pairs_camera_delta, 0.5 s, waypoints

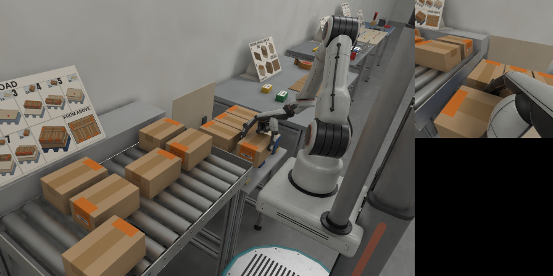R 236 20 1451, -34 93 11, -83 -36 42, 118, tips 25 -1 177, 35 139 179, 10 138 177, -15 61 79, -31 60 72. Base. Camera 816, 9 -86 -51

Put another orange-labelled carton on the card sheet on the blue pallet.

position x=+5 y=-15 z=-13 rotation rx=+7.6 ry=-6.0 rz=+11.0 grip=+18 thumb thumb_x=-2 thumb_y=-10 thumb_z=+0 index index_x=-1 index_y=+10 index_z=-2 middle middle_x=-1 middle_y=+7 middle_z=+1 ring ring_x=+1 ring_y=-3 ring_z=+11 little little_x=+1 little_y=-3 little_z=+9 | base forward=+0 left=+0 turn_left=+0.0
